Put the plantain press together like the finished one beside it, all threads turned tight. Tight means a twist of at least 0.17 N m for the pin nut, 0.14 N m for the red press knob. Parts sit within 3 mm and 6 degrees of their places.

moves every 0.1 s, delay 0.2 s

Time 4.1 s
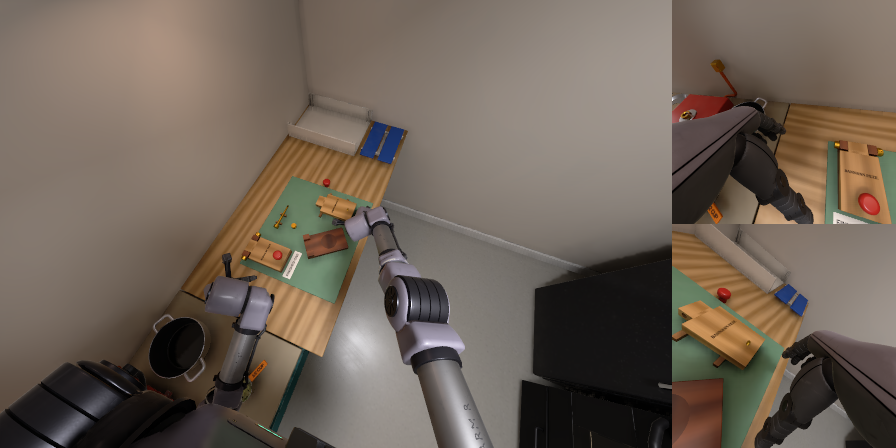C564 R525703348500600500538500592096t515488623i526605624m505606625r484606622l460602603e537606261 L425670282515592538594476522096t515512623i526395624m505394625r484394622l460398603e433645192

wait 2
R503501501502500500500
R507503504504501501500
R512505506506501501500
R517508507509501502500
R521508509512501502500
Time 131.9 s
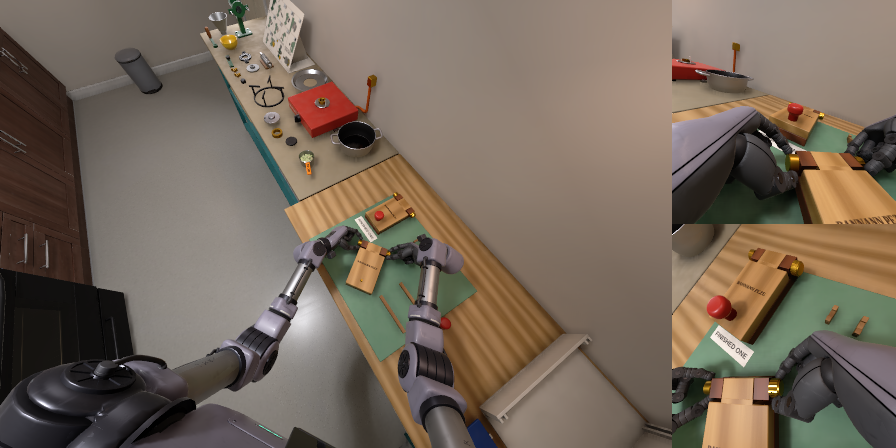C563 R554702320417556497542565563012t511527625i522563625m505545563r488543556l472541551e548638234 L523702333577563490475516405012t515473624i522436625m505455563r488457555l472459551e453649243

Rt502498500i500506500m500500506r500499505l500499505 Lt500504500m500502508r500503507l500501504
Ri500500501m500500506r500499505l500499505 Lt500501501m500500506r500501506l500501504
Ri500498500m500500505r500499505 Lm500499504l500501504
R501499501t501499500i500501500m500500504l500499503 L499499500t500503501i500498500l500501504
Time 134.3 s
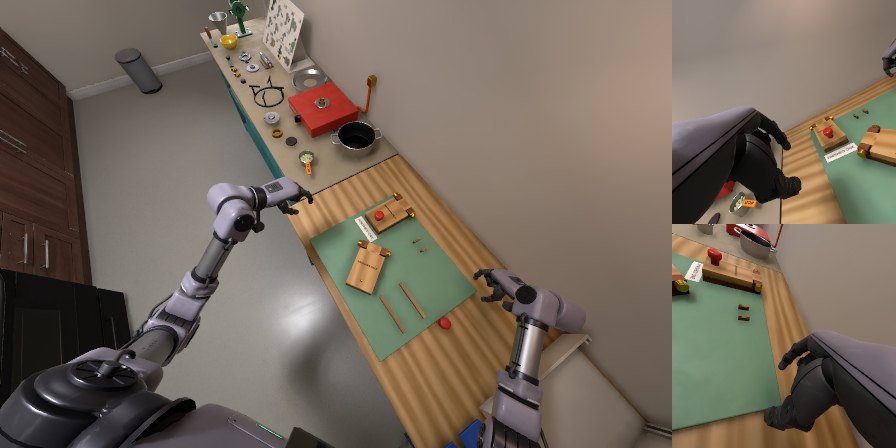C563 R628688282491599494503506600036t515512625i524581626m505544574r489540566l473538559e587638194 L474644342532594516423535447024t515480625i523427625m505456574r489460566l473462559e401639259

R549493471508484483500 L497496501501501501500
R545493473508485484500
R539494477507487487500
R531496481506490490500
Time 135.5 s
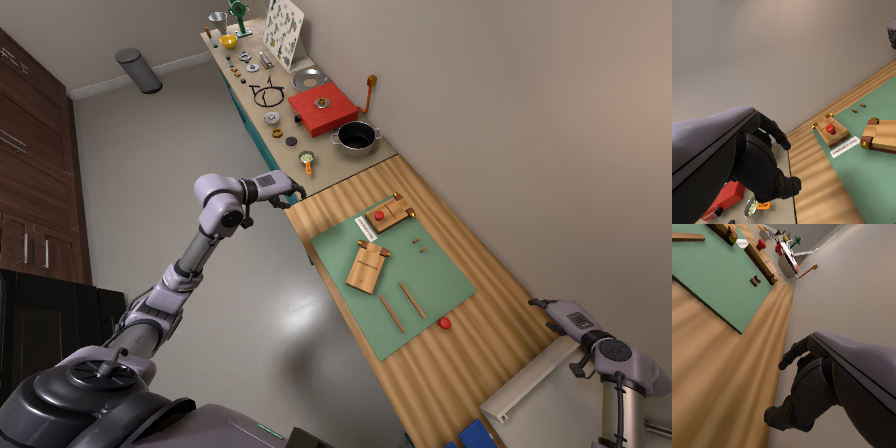C563 R660683265526595517466492594036t515512624i524581626m505544574r489540566l473538559e603623177 L471641343529594518420534450024t515480625i523427625m505456574r489460566l473462559e398636260

B486519503
B477530505
B470539506
B465546507
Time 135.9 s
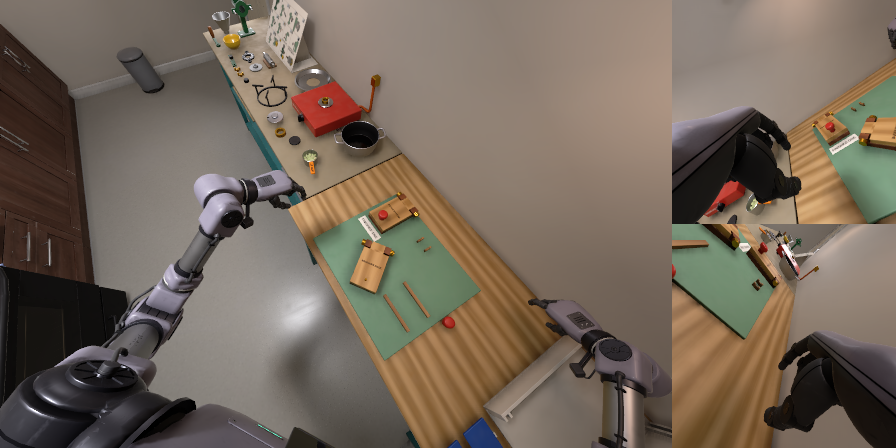C564 R653680263526595518465492593036t515512624i524581626m505544574r489540566l473538559e597621174 L462638338529594519421534449024t515480625i523427625m505456574r489460566l473462559e390634254

B462551508
B459554508
B459553508
B460551508
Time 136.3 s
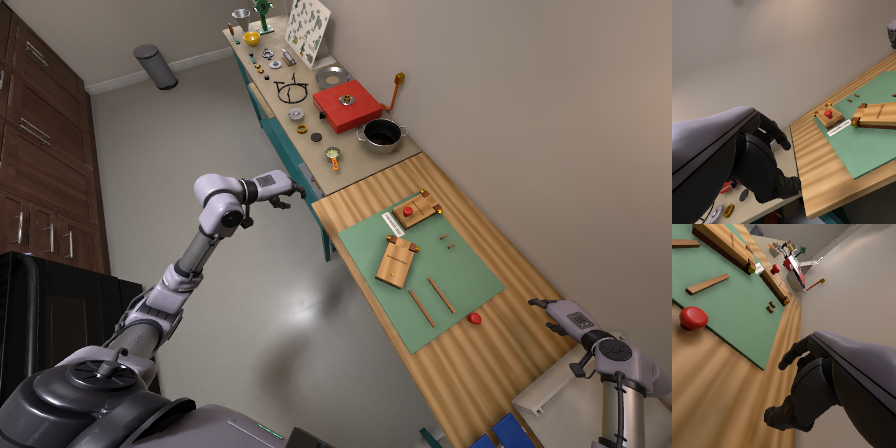C564 R646684265526595518464492593036t515512625i524581626m505544574r489540566l473538559e592624176 L456641339529594519422534448024t515480625i523427625m505456574r489460566l473462559e385637254

B463548507
B468542506
B474534505
B482524504
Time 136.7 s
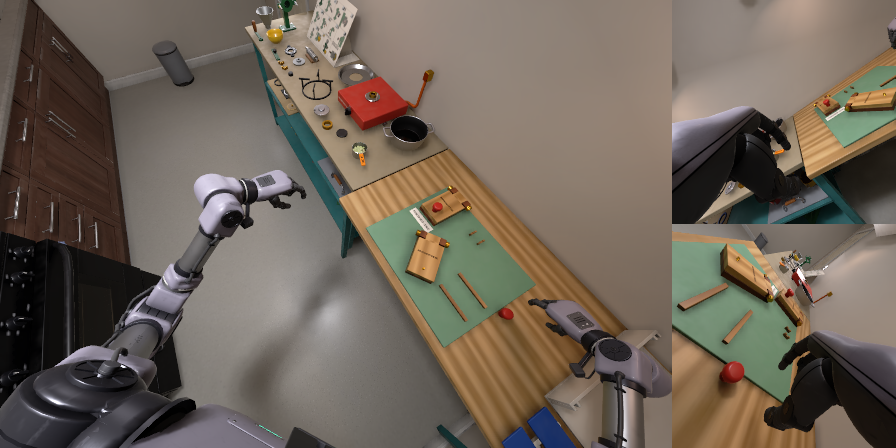C564 R653686264526595518464492593036t515512625i524581626m505544574r489540566l473538559e599626175 L462643338529594519422534448024t515480625i523427625m505456574r489460566l473462559e391639254

B489515502
hold
hold
hold
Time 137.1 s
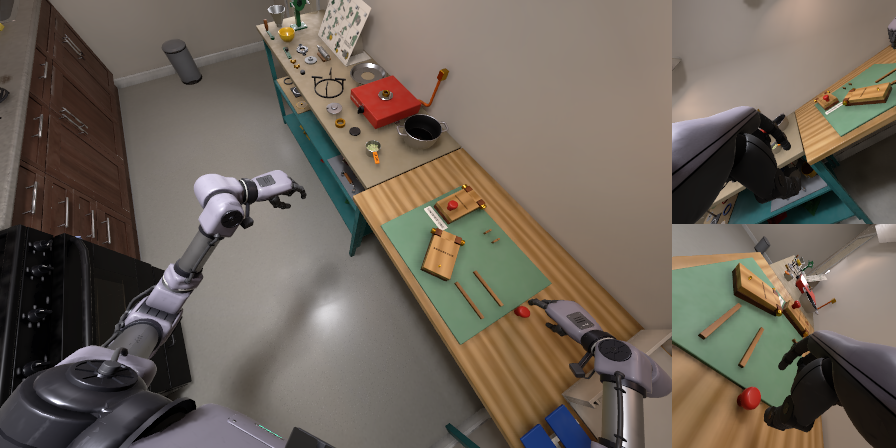C565 R657685260526595518465492593036t515512625i524581626m505544574r489540566l473538559e602625171 L468643336529594519421534449024t515480625i523427625m505456574r489460566l473462559e396638252

hold
hold
hold
R500506500t500501500i500499500
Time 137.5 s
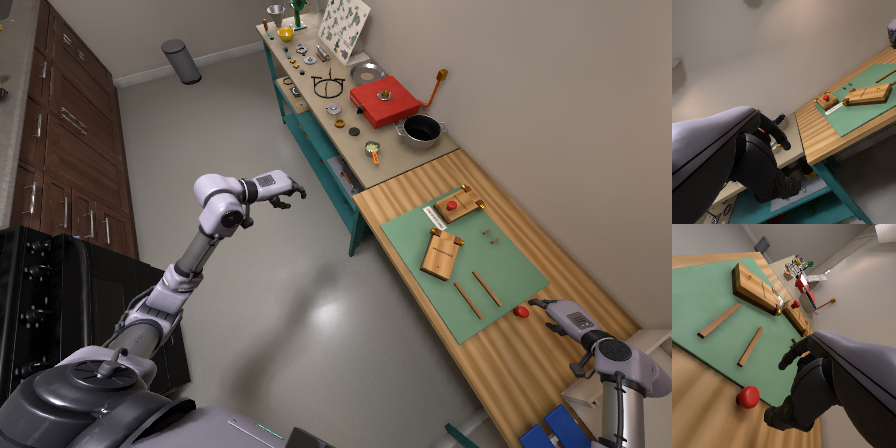C564 R658685260526595518465492593036t515512624i524581626m505544574r489540566l473538559e602625172 L468643336529594519421534449024t515480625i523427625m505456574r489460566l473462559e396638252

R501513501
R501523502
R502529504501500501500
R504533504
R506530505
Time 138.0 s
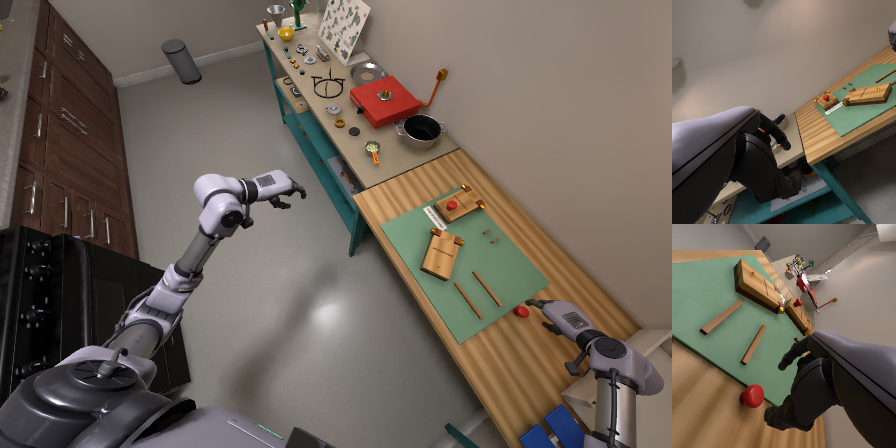C564 R658691261526595518465492593035t515513624i524580626m505544574r489540566l473538559e600628177 L468643336529594519421534449024t515480625i523427625m505456574r489460566l473462559e396638252

R506525505
R504519503
R503512502
R502506501
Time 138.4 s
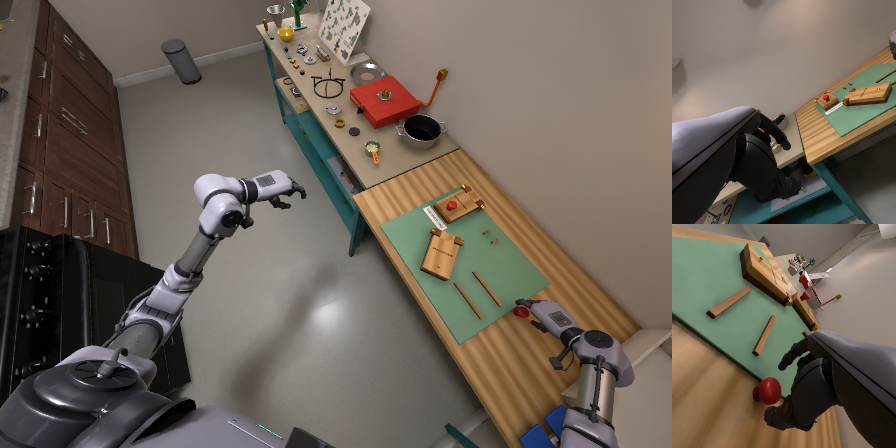C564 R660703263525595519465491593035t515513624i524580626m505544574r489540566l473538559e599629188 L468643336529594519421534449024t515480625i523427625m505456574r489460566l473462559e396638252

R501503501
hold
hold
Rt500501500i500498500
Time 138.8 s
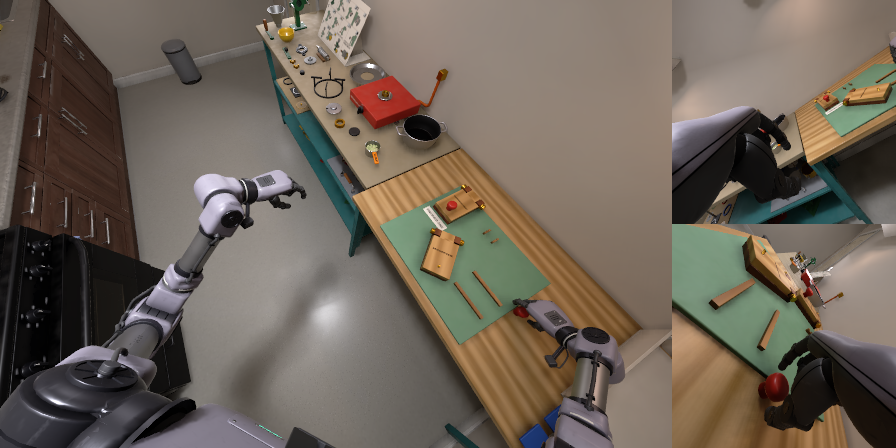C564 R661706263525595519465491593035t515513624i524580626m505544574r489540566l473538559e599629191 L468643336529594519421534449024t515480625i523427625m505456574r489460566l473462559e396638252

Rt500505500i500495500
Rt500508500i499492500
Rt500510500i499490500
Rt500511500i499489500
Rt500510500i499491500
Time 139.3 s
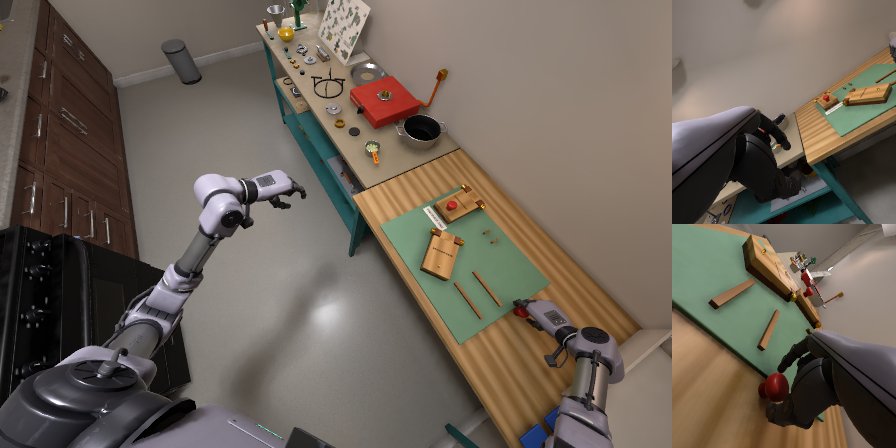C564 R661705263525595518465491593024t515519625i523573626m505544574r489540566l473538559e599629191 L468643336529594519421534449024t515480625i523427625m505456574r489460566l473462559e396638252

Rt500500499i500497499
Rt501504498i499492497m500500499r500500499l500500499
Rt502510497i499487496m500500497r500500497l500500497
Rt502515497i499486496
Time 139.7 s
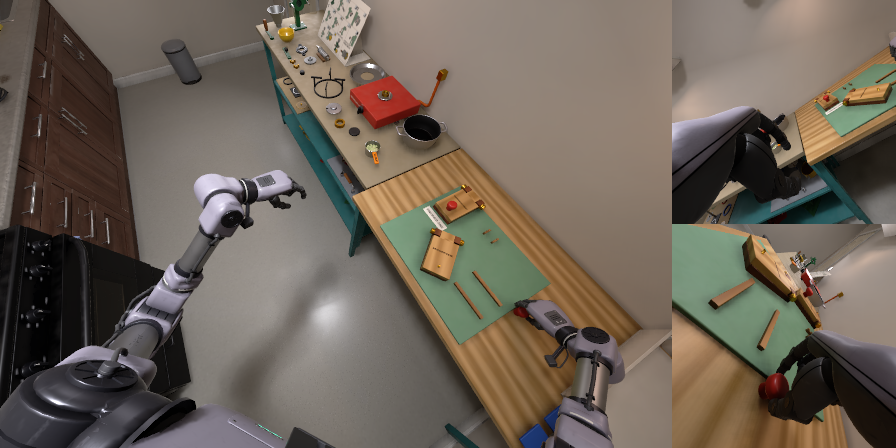C564 R661706263525595518465491593020t515521624i522568626m505544574r489540565l473538559e599629190 L468643336529594519421534449024t515480625i523427625m505456574r489460566l473462559e396638252

Rm500500497r500500497
Rt502516497m500500497r500500497l500500498
Rm500500497l500500498
Ri499487496m500500497r500500497l500500498
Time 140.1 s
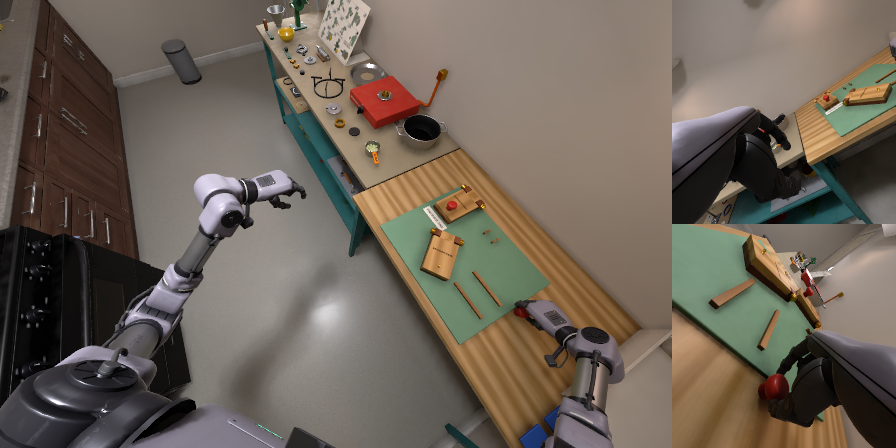C564 R661705263525595518465491593018t514523624i522567625m505544569r489540561l473538556e599629191 L468643336529594519421534449024t515480625i523427625m505456574r489460566l473462559e396638252

Rm500500497r500501497l500501498
hold
Rm500500497r500501498l500501498
R501500500
R502500500m500501497r500501498l500501498
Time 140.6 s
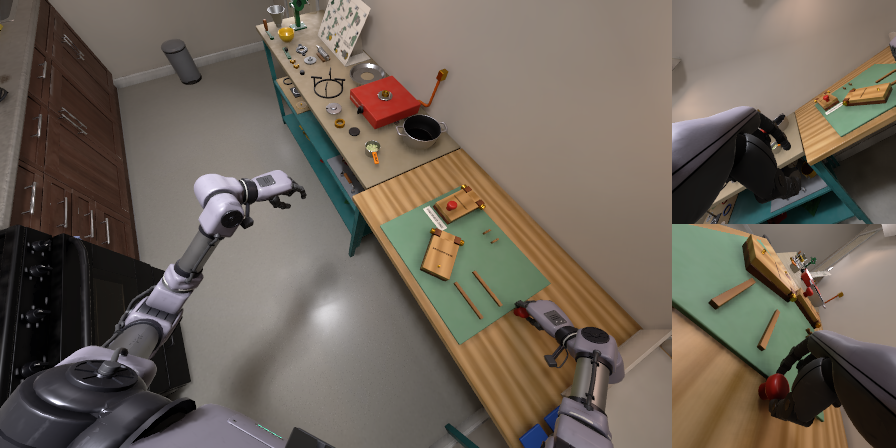C564 R661705263525595518465491593018t514523624i522567625m505544566r488541558l473539553e599629191 L468643336529594519421534449024t515480625i523427625m505456574r489460566l473462559e396638252

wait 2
R500500499
hold
R500499500
R500497500
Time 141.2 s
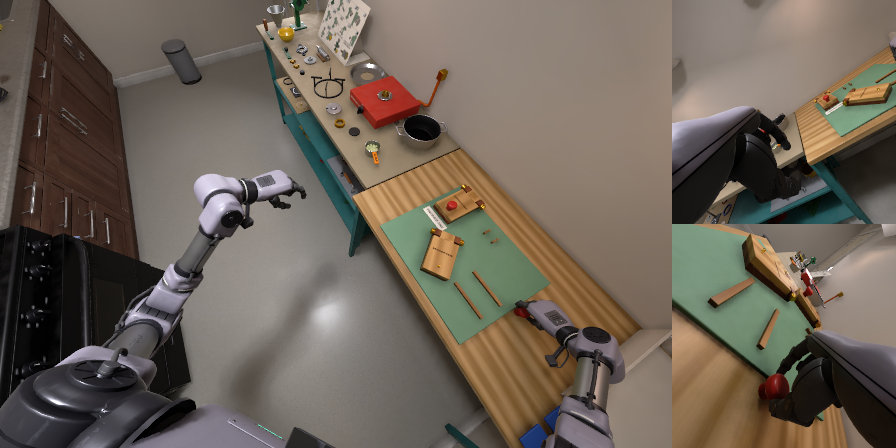C564 R662705263525595518465491593019t514523624i522567625m505545563r488542556l472540551e599629191 L468643336529594519421534449024t515480625i523427625m505456574r489460566l473462559e396638252

R500494500
R500490500
R498487501
R496485502500498500500
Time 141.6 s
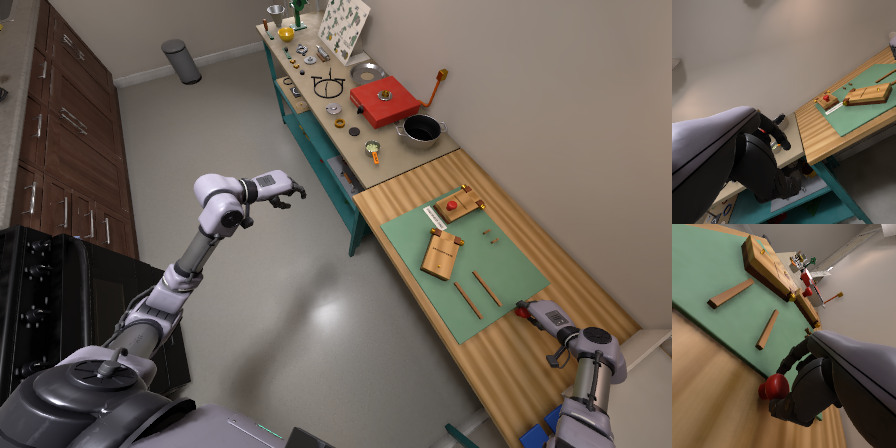C564 R662704263525595518465491593019t514523624i522567625m505545563r488542556l472540551e599629189 L468643336529594519421534449024t515480625i523427625m505456574r489460566l473462559e396638252

R489485505500493500500t504515497r500501500l500501500
R481485511500487500500
R469489517500481500500
R460491523500476500500
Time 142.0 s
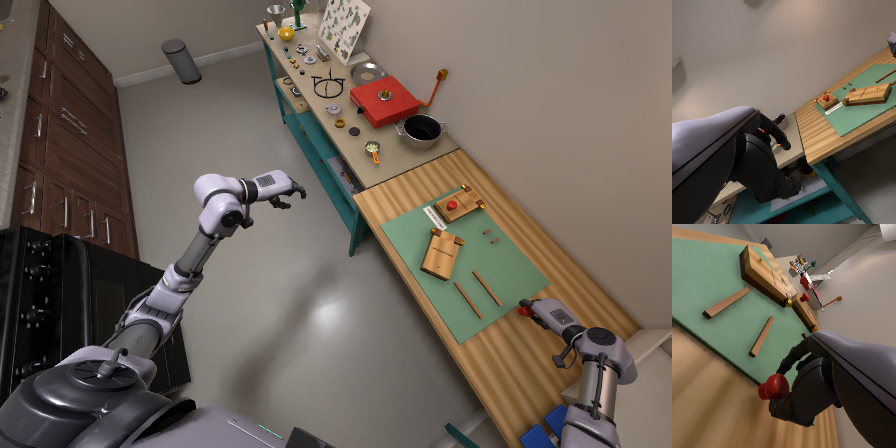C565 R659698264524595520459492591019t515523624i522567625m505545563r488543556l472540551e600629185 L468643336529594518421534449024t515480625i523427625m505456574r489460566l473462559e396638252

R454492526500472500500
R450492528500469500500
R449492529500468500500
R450492529500468500500
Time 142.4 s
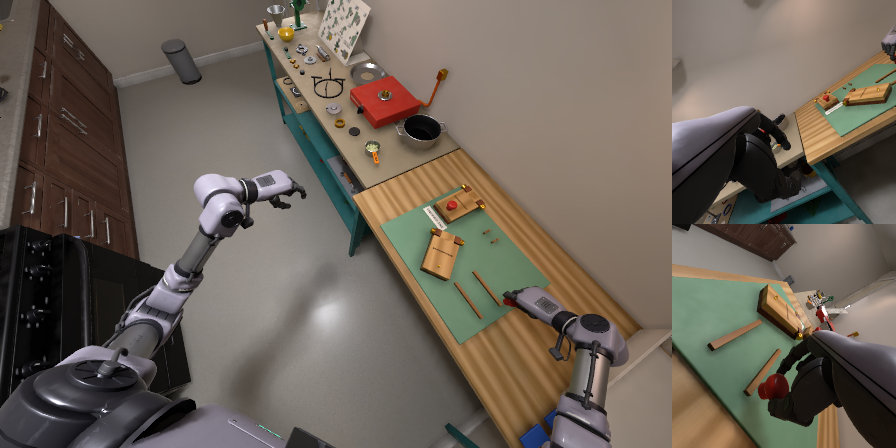C565 R642694274517595527430492571019t515523624i522567625m505545563r488543556l472540551e596632192 L468643336529594519421534449024t515480625i523427625m505456574r489460566l473462559e396638252

R449493529500468501500
R450493529499469501500
R450493529499469500500
R450492530500468500500
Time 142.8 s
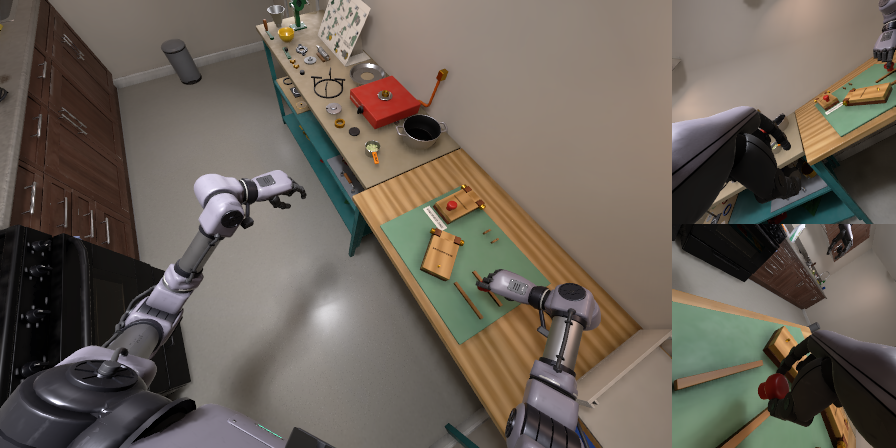C564 R621691285504595532406492534019t515523624i522567625m505545563r488543556l472540551e589633209 L468643336529594519421534449024t515480625i523427625m505456574r489460566l473462559e396638252

R452493527500470500500
R459493524499475500500
R469495518499481500500
R479496513499487500500
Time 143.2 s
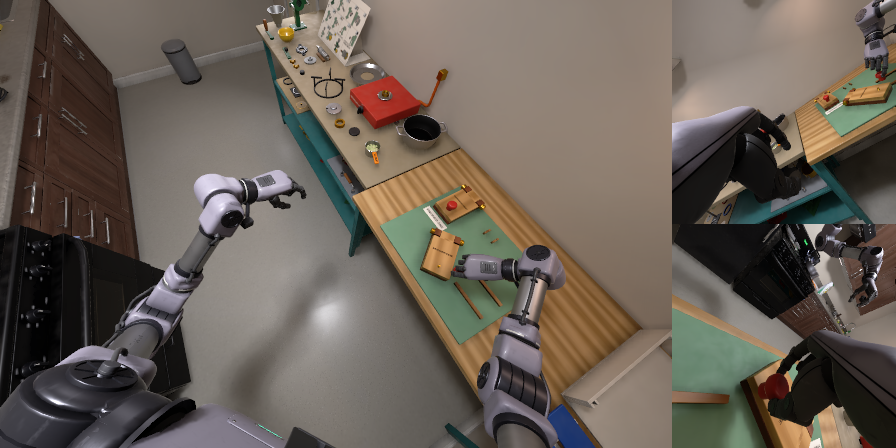C564 R600688297491595531401493492019t515523624i522567625m505545563r488543556l472540551e579629228 L468643336529594519421534449024t515480625i523427625m505456574r489460566l473462559e396638252

R488498506499493500500
R495499502500497500500
R499500500500499500500
hold
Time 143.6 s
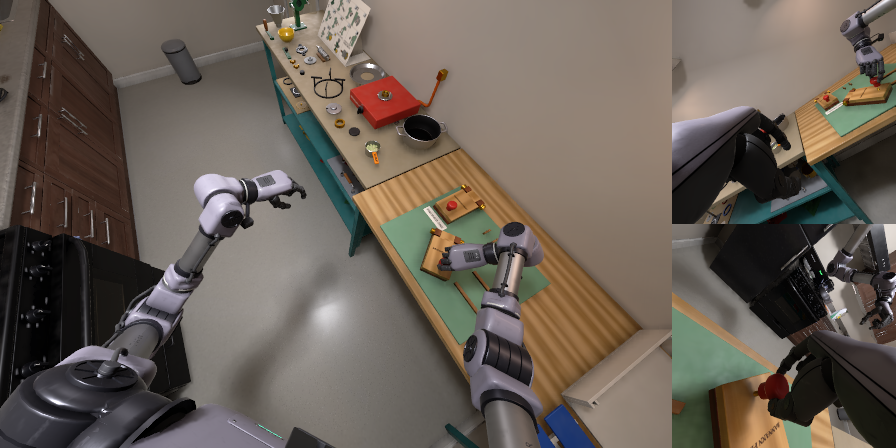C564 R592687301486595528403493476019t515523624i522567625m505545563r488543556l472540551e576625235 L468643336529594519421534449024t515480625i523427625m505456574r489460566l473462559e396638252

hold
R500501500
R501502501
R501503501
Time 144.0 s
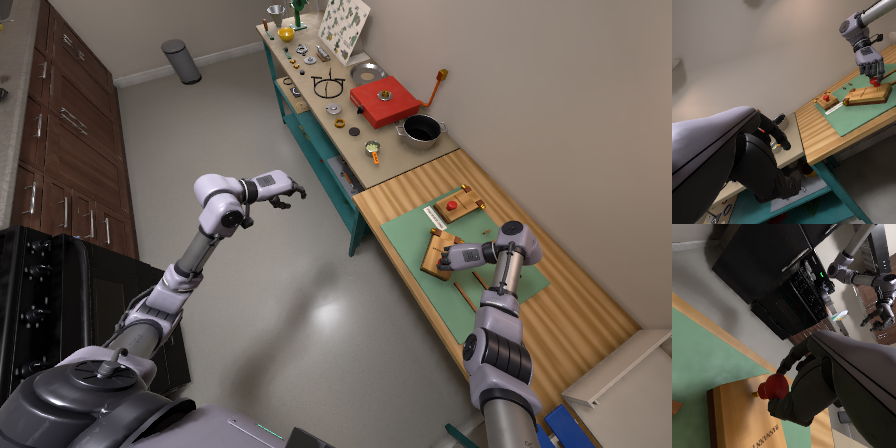C564 R592687301486595528403493475019t515523624i522567625m505545563r488543556l472540551e576625235 L468643336529594519421534449024t515480625i523427625m505456574r489460566l473462559e396638252

R501504501501500499500
R500505500
R500505500t502515496
R500505501
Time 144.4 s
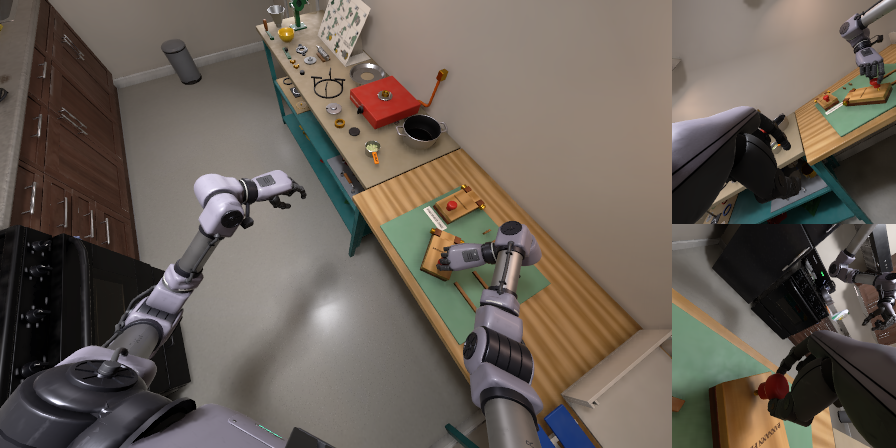C564 R593689301486595529403494475019t515523624i522567625m505545563r488543556l472540551e576625235 L468643336529594519421534449024t515480625i523427625m505456574r489460566l473462559e396638252

R500505501
R500505500
R500505500
R500505500
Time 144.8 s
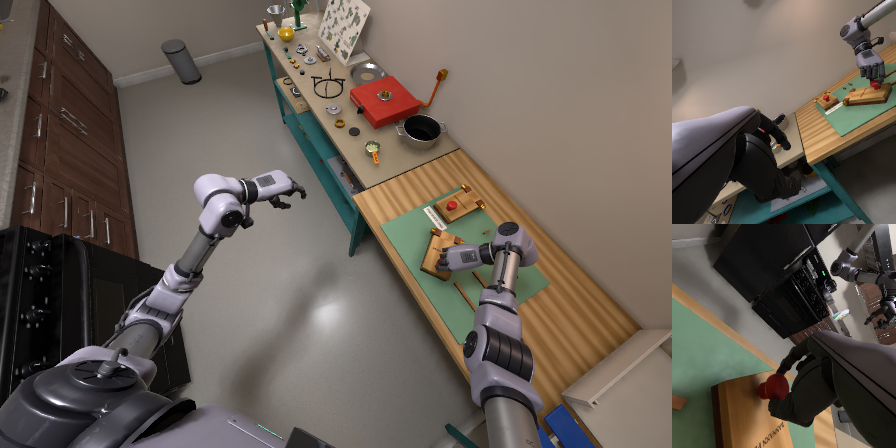C564 R593691301486595529403494475019t515523624i522568625m505545563r488543556l472540551e576624236 L468643336529594519421534449024t515480625i523427625m505456574r489460566l473462559e396638252

R500504500
hold
R500500500
hold
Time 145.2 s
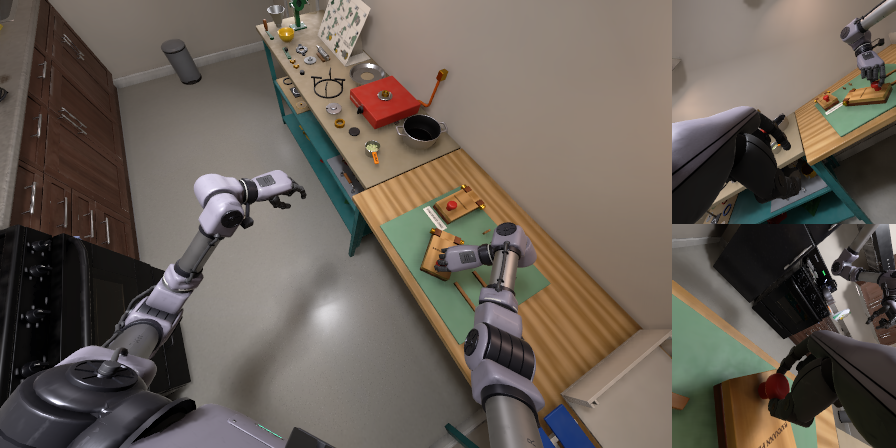C564 R593692301486595529403494475018t515523624i522568625m505545563r488543556l472540551e576623237 L468643336529594519421534449024t515480625i523427625m505456574r489460566l473462559e396638252

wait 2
R500500500
hold
R500500500500508500500
R500501500500522499500
R499501499501534499500
R499501499501545499500
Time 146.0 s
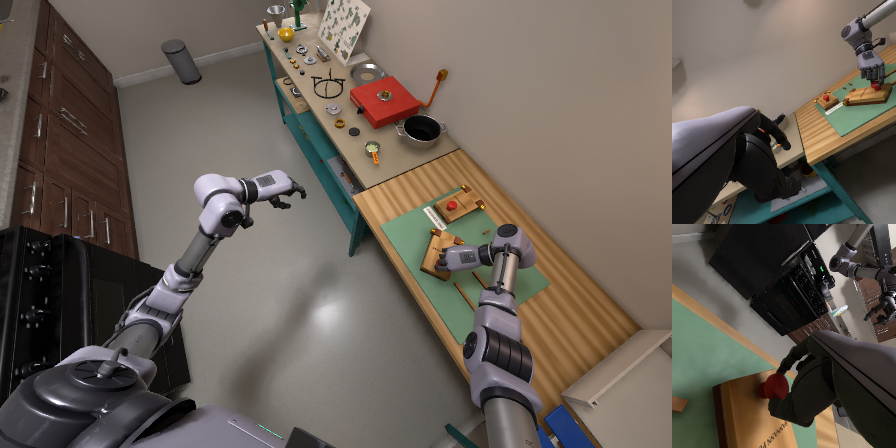C564 R593692302491595530401494489018t515523624i522568625m505545563r488543556l472540551e575629231 L468643336529594519421534449024t515480625i523427625m505456574r489460566l473462559e396638252

R498501500501554500500
R498501501501559500500
R498501502501561500500
R498500502501562500500
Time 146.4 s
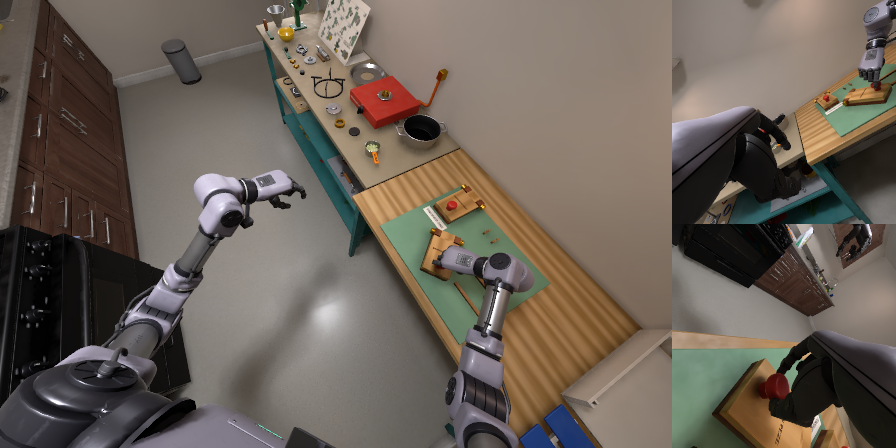C564 R593692302513595528417495555018t515523624i522568625m505545563r488543556l472540551e566645209 L468643336529594518421534449024t515480625i523427625m505456574r489460566l473462559e396638252

R499500502501561499500t502510498i499489497
R500500502501554499500t501504499i500496499
R500500502500545498500t501500500i500501500
R500500501498514499500t500499500
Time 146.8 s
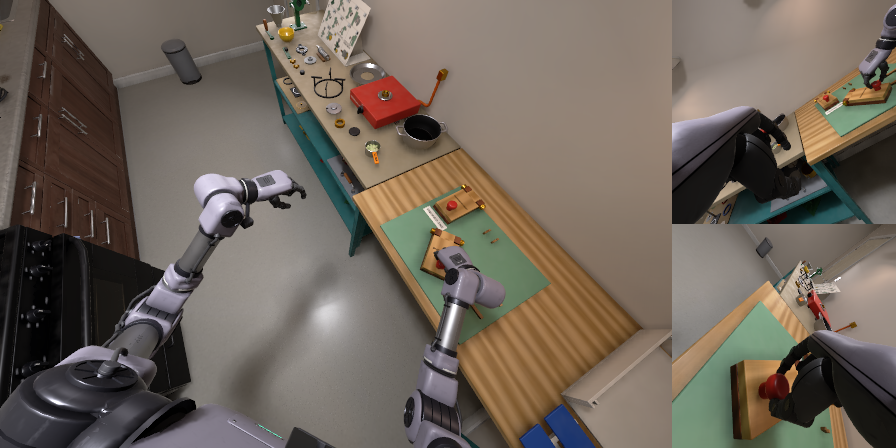C565 R593692302529595510484494599019t514523624i522568625m505545563r488543556l472540551e544650205 L468643336529594518421534449024t515480625i523427625m505456574r489460566l473462559e396638252

R500500501496481501500i500501500
R503499500493460503500t500499500i500501500
R502499500492451503500t500497500i500503500
R501500500491447502500i500504500
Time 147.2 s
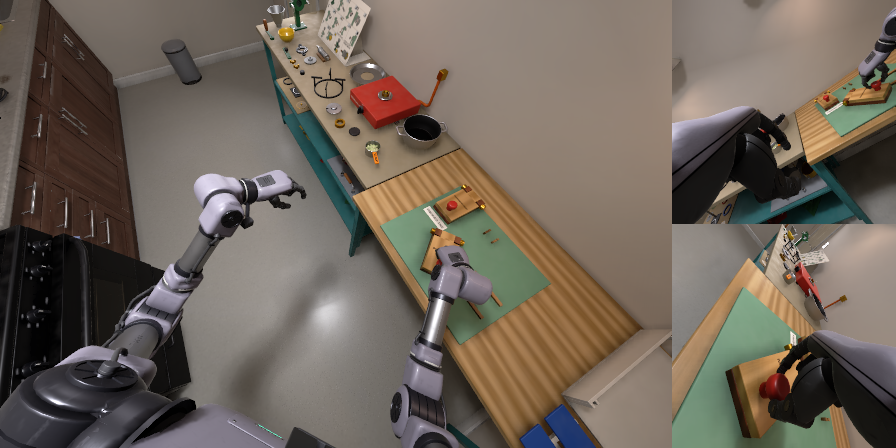C564 R593692302527596508475499597021t515522624i523571625m505545563r488543556l472540551e547649207 L468643336529594518421534449024t515480625i523427625m505456574r489460566l473462559e396638252

R501500500491447501500i500503500
R500499501490448500500m500500502r500499502l500499501
R500499501490447498500t500499500i500501500m500499506r500499505l500499504
R499499500491446496500r500499505l501497506
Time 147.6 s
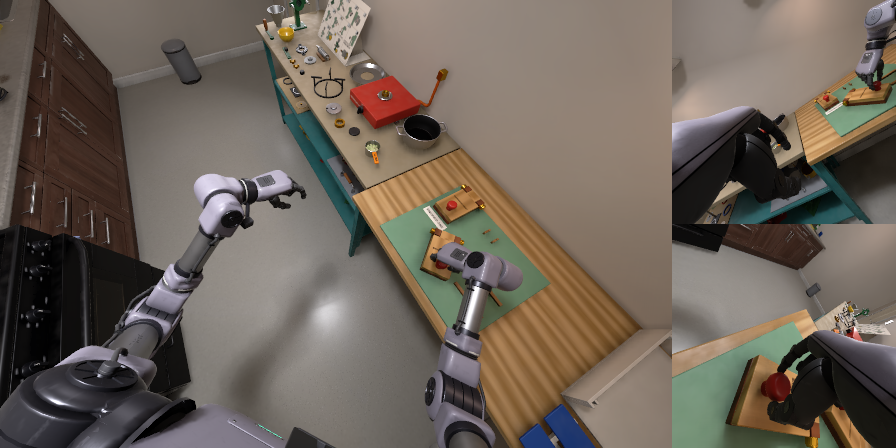C565 R593692302519597512417509555026t514519624i523574625m505545563r488543556l472540551e563642218 L468643336529594519421534449024t515480625i523427625m505456574r489460566l473462559e396638252

R499499500492446495500m500500506r500499505l501498506
R498499499493447494500m500500506r500499505
R498499499495449493500t501501500i500499500m500500505r500498505l500500503
R498500498496453492500t501504500i500495500
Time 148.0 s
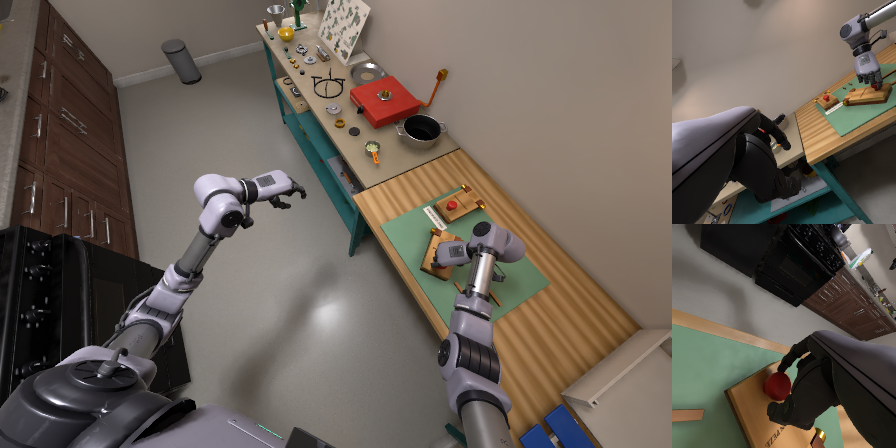C564 R593692302516597515403519483026t514518624i523575625m505544571r489541563l473537558e565629237 L468643336529594519421534449024t515480625i523427625m505456574r489460566l473462559e396638252

R498499498497460493500
R499499499498474495500t500504500i500495500
R500500500499490498500t500503501i500501500
Rt500499501i500499500
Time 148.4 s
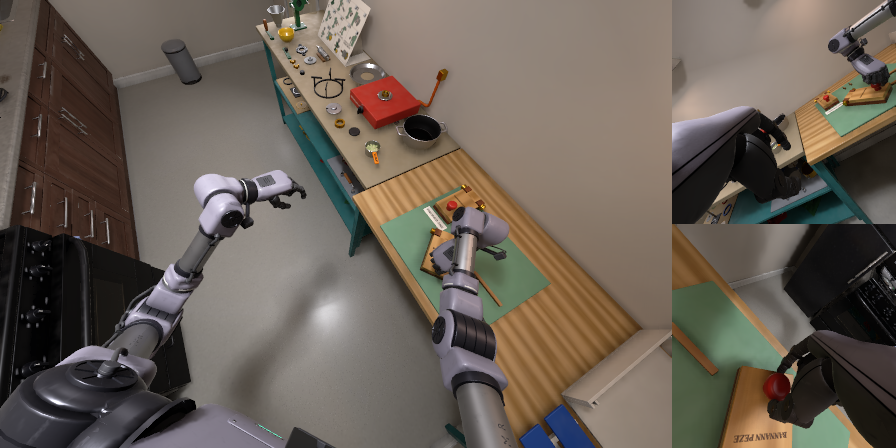C564 R592692301515597521428525435021t515522624i523571626m505544574r489540566l473538560e561623244 L468643336529594519421534449024t515480625i523427625m505456574r489460566l473462559e396638252

Rt500504499i499493498m500500499r500500499l500500499
R500500500500503500500t501509498i499487497m500500497r500500497l500500497
R500500501500518500500t501513497i499485496
R500499502500536500500m500500497r500500497
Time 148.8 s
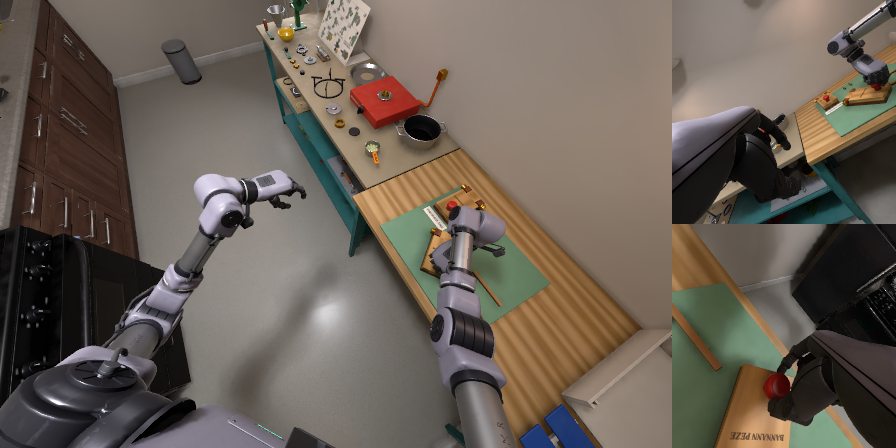C564 R592692301515597520428525435019t515523624i523570625m505544573r489540565l473538559e561623245 L468643336529594519421534449024t515480625i523427625m505456574r489460566l473462559e396638252

R501499503500550499500t502513497i499486496m500500497r500500497l500500498
R501500504501558500500m500500497l500500498
R501500504501561500500m500500497r500500497l500500498
R502500503501562500500m500500497r500501497l500500498
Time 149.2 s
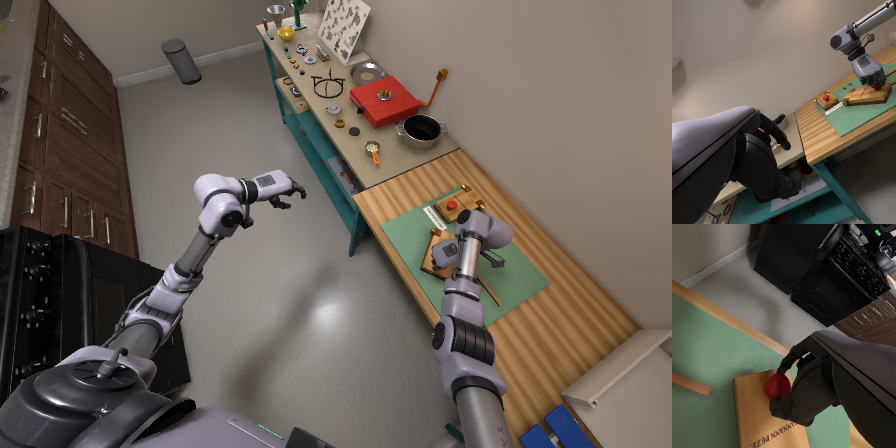C564 R593692302525597507404526489018t514524624i523570625m505544569r489540561l473538556e562629239 L468643336529594518421534449024t515480625i523427625m505456574r489460566l473462559e396638252

R503500503500562500500
R503500502500562500500m500500497r500501498l500501498
R504499501500562500500
R503500501501562500500m500501497r500501498l500501498
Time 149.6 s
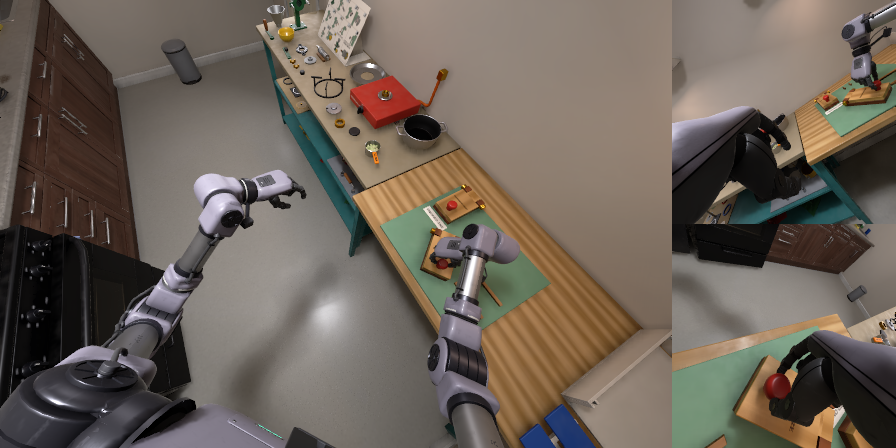C565 R594692302522597485429526566018t514524624i522569625m505544566r488541558l473538554e560637228 L468643336529594518421534449024t515480625i523427625m505456574r489460566l473462559e396638252

R503500500501560499500
R502500499500562499500
R502500498500561500500i499486497r500501499l500501499
R502500498500561500500
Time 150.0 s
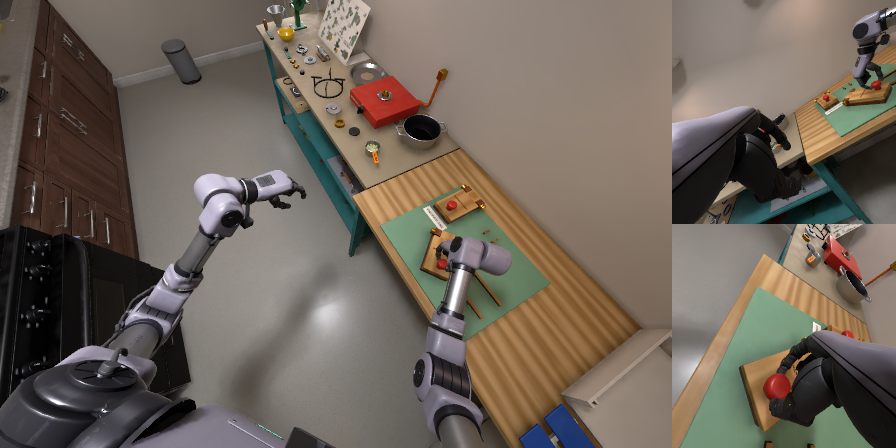C565 R594692302503597474505525597019t514524624i522569625m505545563r488542556l473539552e552643222 L468643336529594518421534449024t515480625i523427625m505456574r489460566l473462559e396638252

R502500497499561500500
R501500497499561500500
R500500497499562499500
R499500496499561499500t504512497l500501500
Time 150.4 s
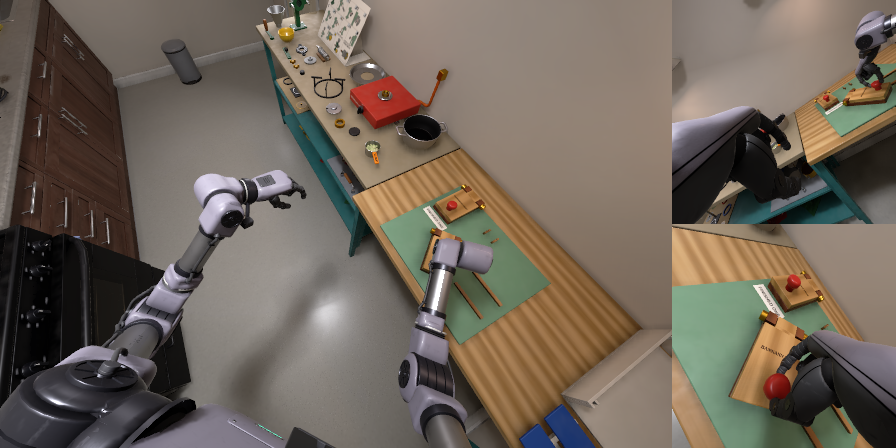C564 R594692301482597482577526558019t514524624i522569626m505545563r488543555l472540551e545642224 L468643336529594519421534449024t515480625i523427625m505456574r489460566l473462559e396638252

R499500496499561500500
R498500497499562500500
R498500498499562500500
R497499498500561500500t502510498i499489497
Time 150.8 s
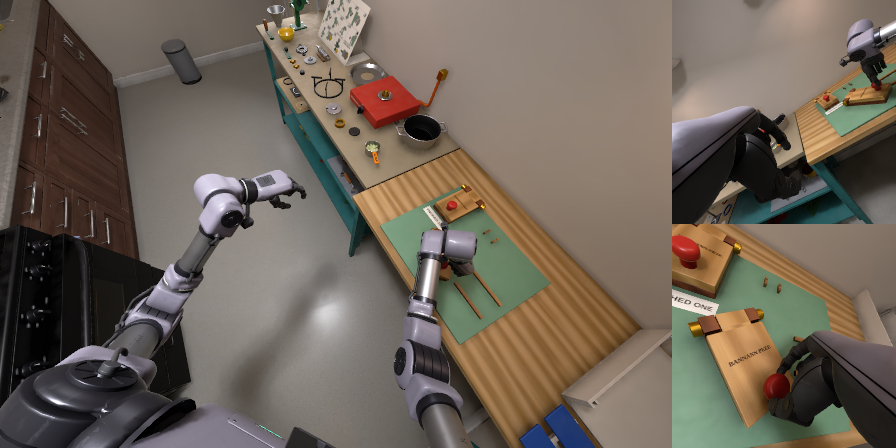C564 R594692300474597501595525480019t515523624i522569626m505545563r488543555l472541551e545638232 L468643336529594519421534449024t515480625i523427625m505456574r489460566l473462559e396638252

R498499498500556500500t501504499i500497499
R498499499500545501500t501500500i500501500
R500499500499511501500t500499500i500501500
R502500500499475501500i500501500
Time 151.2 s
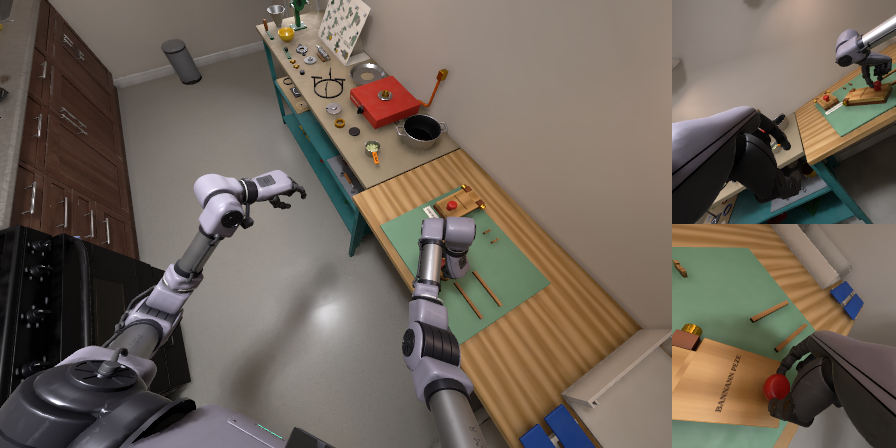C564 R593692300482597519554526420020t515522624i523570625m505545563r488543555l472541551e549630240 L468643336529594519421534449024t515480625i523427625m505456574r489460566l473462559e396638252

R502501500500452500500t500499500i500501500
R502501501501443500500t500497500i500503500
R502501502500439500500t500496500i500504500
R502500503500438500500t500497500m500500501r500500501l500499501
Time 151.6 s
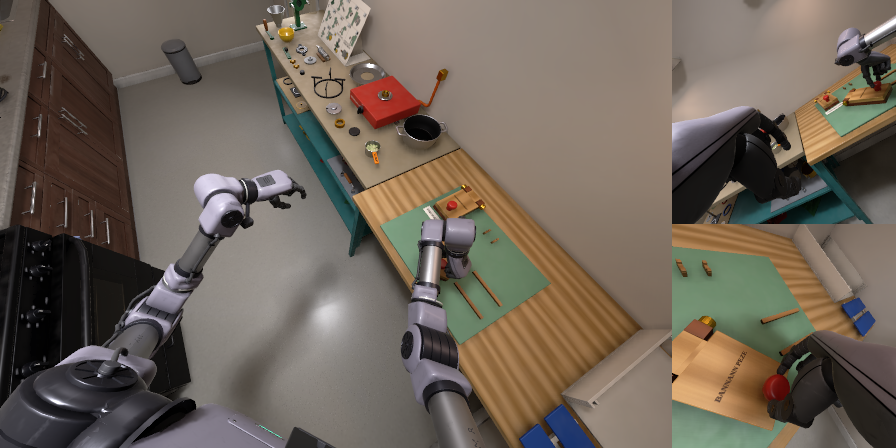C564 R593692300475596507587526458023t515521624i523572626m505545563r488543555l472541551e546635235 L468643336529594518421534449024t515480625i523427625m505456574r489460566l473462559e396638252

R502500503500438500500m500499505r500499505l500499504
R501500503501438500500m500499506l501497505
R500500503501439500500m500500506r500499505l501498506
R499500503501438500500m500500506r500499505
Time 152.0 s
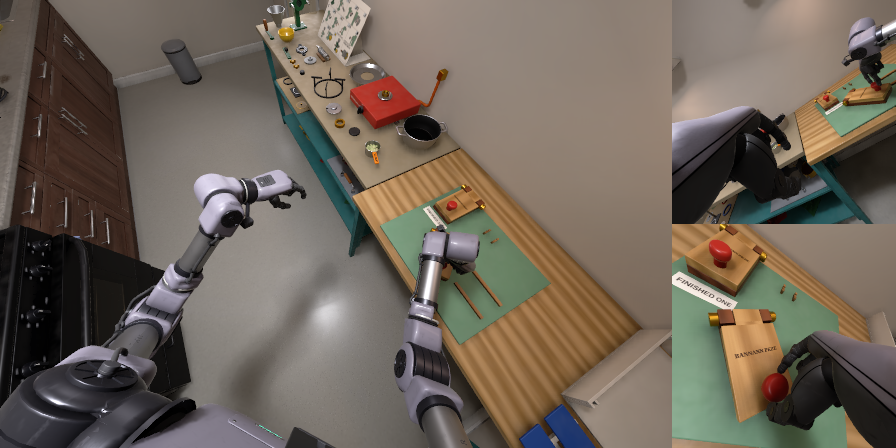C564 R594692301478596485588526539027t515518624i523575626m505544567r488542559l473539554e544641226 L468643336529594518421534449024t515480625i523427625m505456574r489460566l473462559e396638252

R498500503500439500500m500500505r500499505l500500503
R498500503500438500500m500499504r500499504
R498500502500438501500
R497500501500439501500m500500501
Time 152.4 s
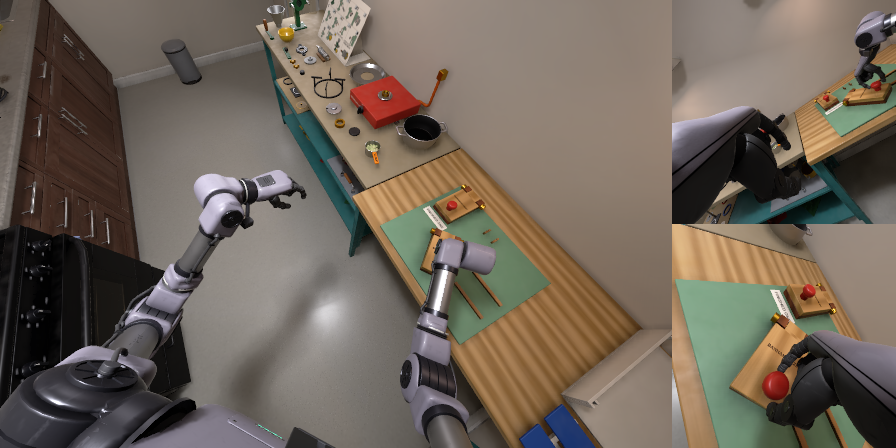C564 R594692301498596474527526593027t515518624i523575626m505544573r489541565l473538559e549643223 L468643336529594518421534449024t515480625i523427625m505456574r489460566l473462559e396638252

R497500501500439501500
R496499501500438501500
R497499499500439501500
R497500498500438501500
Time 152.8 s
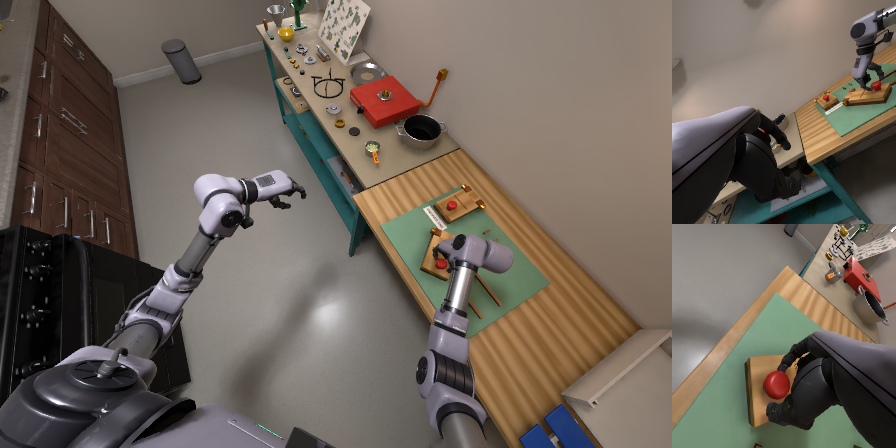C565 R594692302519596481448526581027t515518624i523575626m505544574r489540566l473538559e558639226 L468643336529594519421534449024t515480625i523427625m505456574r489460566l473462559e396638252

R498500497499438501500
R498499497499439501500
R498499497499439501500
R499500497499440500500t500501500
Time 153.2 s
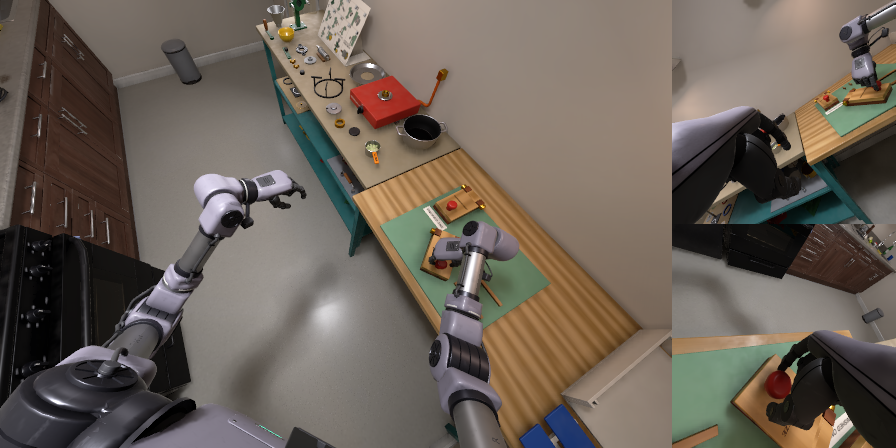C564 R593692302526596502404526511027t515518624i523575626m505544574r489540566l473538559e562631235 L468643336529594519421534449024t515480625i523427625m505456574r489460566l473462559e396638252

R499500497499444500500t500505500
R499499498499453500500
R500500498499471500500
R500500500500488500500t500503500
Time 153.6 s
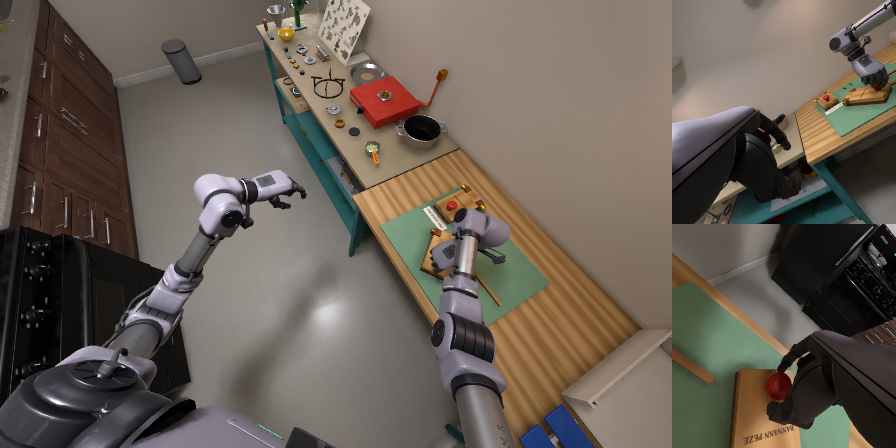C564 R593692301518597519423526442024t515521624i523575626m505544574r489540566l473538559e561624244 L468643336529594519421534449024t515480625i523427625m505456574r489460566l473462559e396638252

Rt500503500
Rt500503500
Rt500503500
Rt500501500i500497500
Rt500505499i499492499m500500498r500500498l500500499
